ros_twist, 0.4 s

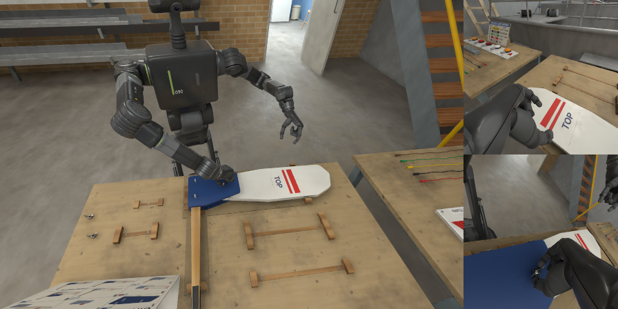R 369 68 73, 0 -1 -100, -47 88 -1, 9, tips 13 30 124, 15 65 125, 6 43 74, -10 40 66, -22 39 60. L 328 411 214, 37 -46 -81, -77 -64 1, 32, tips 15 -14 124, 15 -79 125, 6 -44 75, -10 -41 66, -21 -39 60. Base. Camera 968 -92 863, -68 23 -70, 32 95 0

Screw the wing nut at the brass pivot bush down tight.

right_twist: {linear: {x: -0.001, y: 0.002, z: 0.000}, angular: {x: 0.00, y: -0.01, z: -1.29}}
right_gripper: {position: 0.010}
right_thumb: {thumb_x: 0.003, thumb_y: -0.002, thumb_z: 0.003}
right_index: {index_x: 0.000, index_y: 0.000, index_z: 0.000}
right_middle: {middle_x: 0.000, middle_y: 0.000, middle_z: 0.000}
right_ring: {ring_x: 0.000, ring_y: 0.000, ring_z: 0.000}
right_little: {little_x: 0.000, little_y: 0.000, little_z: 0.000}
left_twist: {linear: {x: 0.000, y: 0.000, z: 0.000}, angular: {x: 0.00, y: 0.00, z: 0.00}}
left_gripper: {position: 0.032}
left_thumb: {thumb_x: 0.000, thumb_y: 0.000, thumb_z: 0.000}
left_index: {index_x: 0.000, index_y: 0.000, index_z: 0.000}
left_middle: {middle_x: 0.000, middle_y: 0.000, middle_z: 0.000}
left_ring: {ring_x: 0.000, ring_y: 0.000, ring_z: 0.000}
left_little: {little_x: 0.000, little_y: 0.000, little_z: 0.000}
cmd_vel: {linear: {x: 0.000, y: 0.000}, angular: {z: 0.000}}
